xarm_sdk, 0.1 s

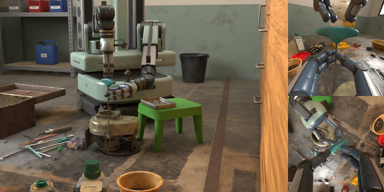R 633 -359 370, 0 0 -100, 97 -26 0, 24, tips 0 -22 145, 12 20 147, -12 20 147. L 632 -353 277, 34 -93 -11, -94 -34 0, 0, tips 0 9 146, 12 -8 147, -12 -9 147. Camera 1989 -900 585, -87 45 -21, 46 89 0
right.set_servo_cartesian([633.3, -359.3, 369.6, -179.9, -0.1, 74.8])
right.set_gripper_position(165)
right.move_thumb(0.0, -21.5, 145.2)
right.move_index(11.5, 20.2, 146.6)
right.move_middle(-11.5, 19.9, 146.9)
left.set_servo_cartesian([631.6, -353.0, 276.9, -179.5, -83.9, -70.5])
left.set_gripper_position(2)
left.move_thumb(0.0, 8.9, 145.7)
left.move_index(11.5, -8.5, 146.5)
left.move_middle(-11.5, -8.6, 147.1)

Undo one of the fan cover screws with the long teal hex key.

right.set_servo_cartesian([633.4, -359.5, 368.5, -179.9, -0.1, 38.8])
right.set_gripper_position(166)
right.move_thumb(0.0, -20.9, 145.7)
right.move_index(11.5, 20.3, 146.5)
right.move_middle(-11.5, 20.0, 146.9)
left.set_servo_cartesian([631.6, -353.0, 277.0, -179.6, -83.9, -70.4])
left.set_gripper_position(1)
left.move_thumb(0.0, 3.1, 143.4)
left.move_index(11.5, -4.7, 145.2)
left.move_middle(-11.5, -2.9, 145.1)
